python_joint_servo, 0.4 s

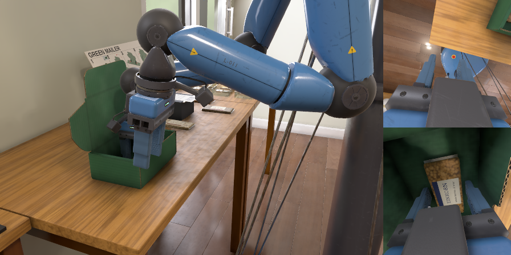R joints -34 16 68 0 -85 128, 452 35 18, 0 -1 -100, -100 6 0, 72. L joints 17 -22 135 2 -105 -16, 308 275 167, 15 0 -99, 0 -100 0, 45. Torso joints 783. Base. Camera 60 785 439, 28 -89 -36, -95 -30 0
right.servo_j([-0.596, 0.281, 1.193, -0.005, -1.476, 2.226])
right.gripper.move(0.072)
left.servo_j([0.290, -0.385, 2.363, 0.041, -1.837, -0.273])
left.gripper.move(0.045)
torso.move(0.783)
base.move(0.000, 0.000, 0.000)

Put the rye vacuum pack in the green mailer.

right.servo_j([-0.598, 0.263, 1.366, -0.006, -1.631, 2.227])
left.servo_j([0.290, -0.386, 2.364, 0.041, -1.836, -0.273])
